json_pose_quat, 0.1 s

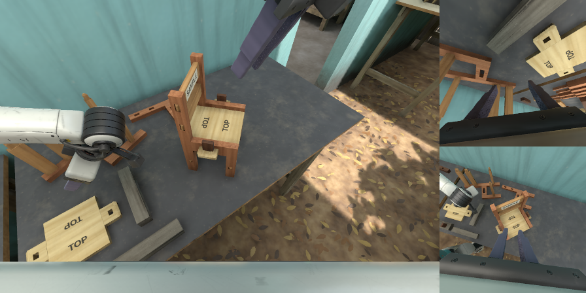R 422 -46 363, 33 32 -89, 70 -72 -1, 28. L 377 376 91, 8 68 -73, -100 2 -9, 86. Base. Head 0 54. Camera 143 0 524, 58 0 -81, 0 -100 0
{"right": {"position": [0.422, -0.046, 0.363], "rotation": [0.091, -0.901, -0.364, -0.217], "gripper": 0.028}, "left": {"position": [0.377, 0.376, 0.091], "rotation": [0.288, -0.663, 0.653, 0.225], "gripper": 0.086}, "base": [0.000, 0.000, 0.000], "head": [0.000, 0.948]}

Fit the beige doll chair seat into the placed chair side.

{"right": {"position": [0.422, -0.045, 0.364]}, "left": {"position": [0.351, 0.347, 0.082], "rotation": [0.229, -0.740, 0.590, 0.228]}, "head": [-0.001, 0.947]}
